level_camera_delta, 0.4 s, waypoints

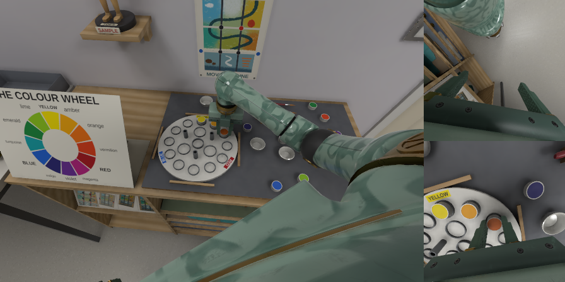R 46 566 441, -1 100 -1, 99 1 -13, 30. L -328 723 -55, -3 99 10, -77 4 -63, 110. Base. Head -30 55. Camera 1428, 0 82 57, 100 0 0

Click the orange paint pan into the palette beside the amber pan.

R500496500500500500490 L500500501500500500500 E505500
